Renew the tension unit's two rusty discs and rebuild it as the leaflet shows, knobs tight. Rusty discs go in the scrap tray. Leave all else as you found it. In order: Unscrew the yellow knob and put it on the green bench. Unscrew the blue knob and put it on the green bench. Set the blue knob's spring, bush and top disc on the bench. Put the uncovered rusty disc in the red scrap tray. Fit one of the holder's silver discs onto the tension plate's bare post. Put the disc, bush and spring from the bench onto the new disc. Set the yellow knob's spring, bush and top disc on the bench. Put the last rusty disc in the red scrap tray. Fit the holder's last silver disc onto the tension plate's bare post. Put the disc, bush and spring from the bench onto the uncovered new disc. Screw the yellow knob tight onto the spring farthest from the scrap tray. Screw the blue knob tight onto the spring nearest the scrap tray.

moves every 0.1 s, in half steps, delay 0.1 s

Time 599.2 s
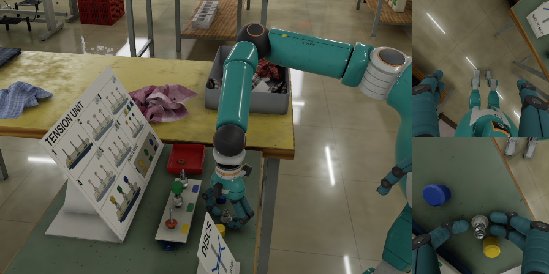C532 R511684451500600500575500434036t500473629i512525631m488525631e529593515 L584615378501600500437501578126t500575645i512426647m488426647e643571334

R500466500i500501500
R498440499i500499500
R495416497
R481404492500498500500
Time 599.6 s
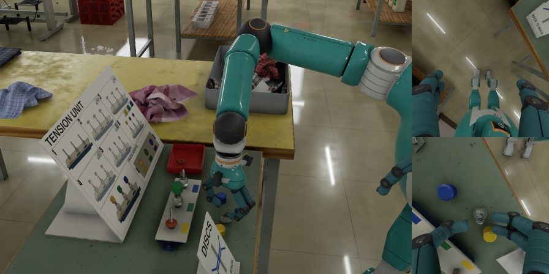C532 R511671450499600500575500434036t500473629i512526631m488526631e531589518 L584615378500600500437501578126t500575645i512426647m488426647e643571334

R464410485e502474489
R441432474501496498500e494480467
R420456464
R411480460500496500500
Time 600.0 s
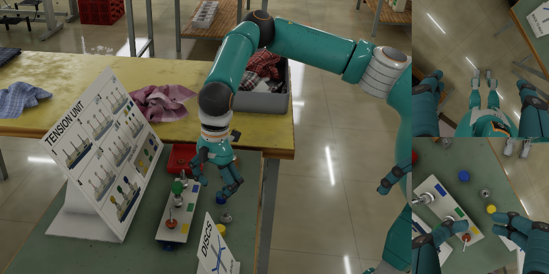C532 R498656445500600500577500436036t500473629i512525631m488526631e529585511 L584615378500600499437501578126t500575645i512426647m488426647e643571334

R409498459
R416522464502498501500
R430544471
R461568483501498503500e492534455
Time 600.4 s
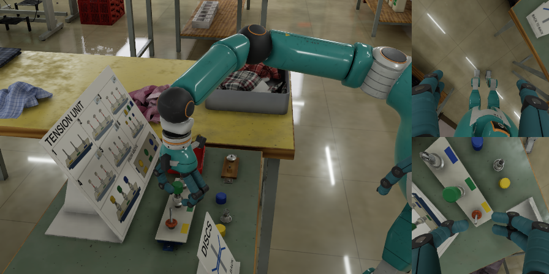C532 R480659437501600500578499437036t500473629i512525631m488526631e526591495 L584615378500600499437501578126t500575645i512426647m488426647e643571334

R487580494e495530479
R499566502
R501542503
R500522500
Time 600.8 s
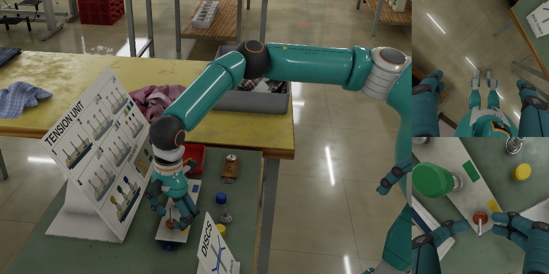C532 R479673437500600500578500438036t500473629i512525631m488526631e525597492 L584615378500600499437501578126t500575645i512426647m488426647e643571334

hold
hold
hold
Rt500508500i500492500m500491500
Rt500501500i500499500m500499500
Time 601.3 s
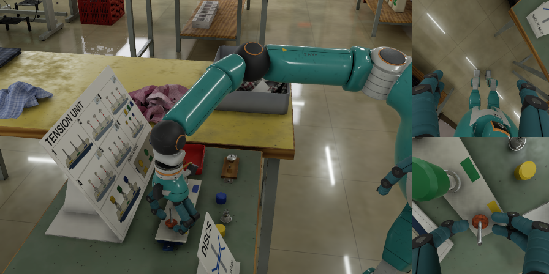C532 R479674437500600500578500438033t500474629i512524631m488525631e525597492 L584615378500600500437501578126t500575645i512426647m488426647e643571334

Rt500502499i500498499m500498499
Rt500502500i500495500m500495500
Rt500508500i500495500m500495500
Rt500503500m500495500
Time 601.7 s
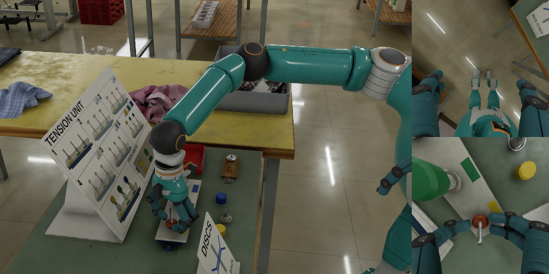C532 R479674437500600500578500437023t500479629i512519631m488519631e525597492 L584615378500600500437501578126t500575645i512426647m488426647e643571334

Rt500503500i500496500m500496500
Rt500498500i500499500m500499500
Rt500501499i500498499m500498499
Rt500504497i500496498m500496498
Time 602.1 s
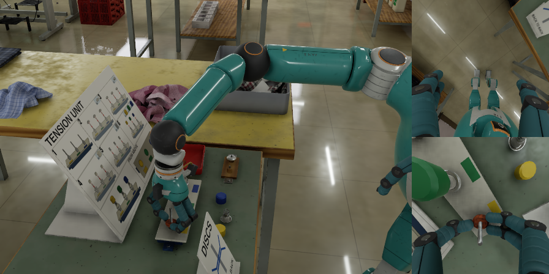C532 R478674437500600500578500437019t500480629i512516630m488516630e525597492 L584615378500600500437501578126t500575645i512426647m488426647e643571334

Rt500505497
Rt500505498i500496499m500496499
hold
Rt500505498i500496499
hold
R500492500t500506498
R500478500
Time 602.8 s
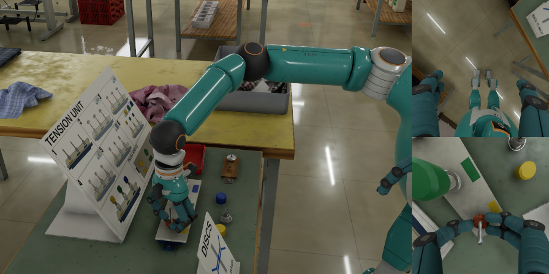C532 R478673437500600500578500438017t500481629i512515630m488515630e525597492 L584615378501600500437501578126t500575645i512426647m488426647e643571334

R500462500
R500446500
R500434500500502500500
R500420500500506500500
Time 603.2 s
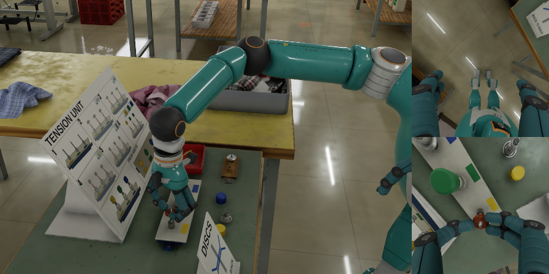C532 R478662437500600500578500437017t500481630i512515631m488515630e525593493 L584615378501600500437501578126t500575645i512426647m488426647e643571334

R503430524500512500500e507464525 Le500500500
R509460564500522500500t500505497m500496498e511466561
R512484596501528498500
R512494606501532498500
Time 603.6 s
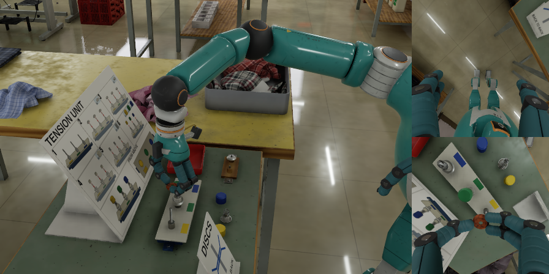C532 R480652449500600500567500426017t500481630i512515631m488515630e528586505 L584615378500600500437501578126t500575645i512426647m488426647e643571334

R511498607500534500500
R512500606500532500500
R512500606498532499500
R511500607498534499500
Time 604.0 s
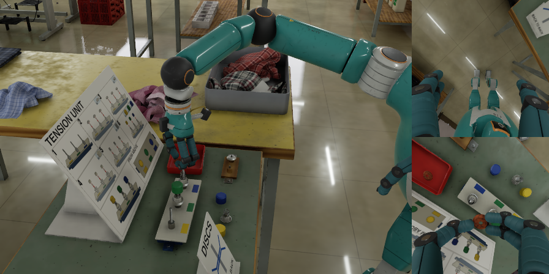C532 R483652472499600500547500412017t500481630i512515631m488515630e535585525 L584615378500600500437501578126t500575645i512426647m488426647e643571334

R513500608501532498500
R514500607501532498500
R513502604500532500500
R512508603500532500500
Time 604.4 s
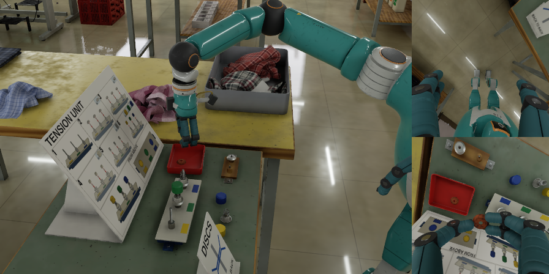C532 R486652496500600500523500403017t500481630i512515631m488515630e545584541 L584615378500600500437501578126t500575645i512426647m488426647e643571334

R510528594501532498500
R509556579501534498500
R507580553502530501500
R503596527502522501500
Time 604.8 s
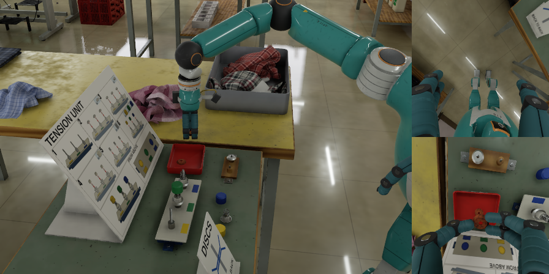C532 R488663513500600500498500400017t500481630i512515631m488515630e551584547 L584615378500600500437501578126t500575645i512426647m488426647e643571334

R501594506500514500500
R500576500
R500554500
R500538500
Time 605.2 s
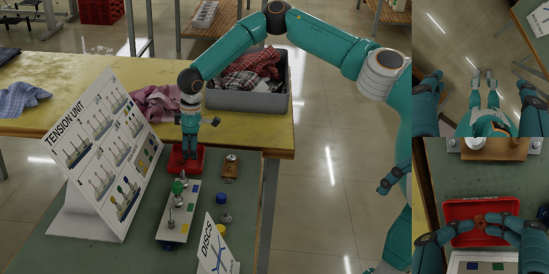C532 R488680514500600500492500400017t500481630i512515631m488515630e547586543 L584615378500600500437501578126t500575645i512426647m488426647e643571334

R500522500
hold
Rt500503498i500497499m500497499
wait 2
R500500500500502500500t500502498i500498499m500499499
